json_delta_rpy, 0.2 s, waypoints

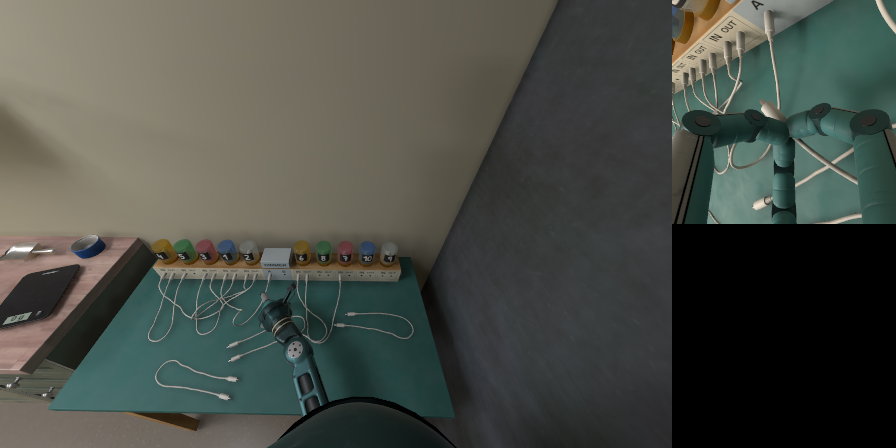R 409 353 72, 48 60 -64, -31 -57 -76, 0, tips 0 -4 134, 9 5 138, -9 5 138. Base. Head 17 43. Camera 109 25 801, 70 22 -68, 30 -96 0

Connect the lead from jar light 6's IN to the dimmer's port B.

{"arm": {"position": {"x": 41.2, "y": 2.3, "z": 0.0}, "rotation": {"roll": 2.9, "pitch": 0.2, "yaw": -17.3}, "grip": 0.13, "thumb": {"thumb_x": 0.0, "thumb_y": 17.1, "thumb_z": -15.0}, "index": {"index_x": -28.0, "index_y": -16.0, "index_z": -32.9}, "middle": {"middle_x": 27.0, "middle_y": -16.0, "middle_z": -31.9}}, "base": {"forward": 0.7, "left": 0.0, "turn_left": 0.0}, "head": {"pan": -0.1, "tilt": 0.0}}
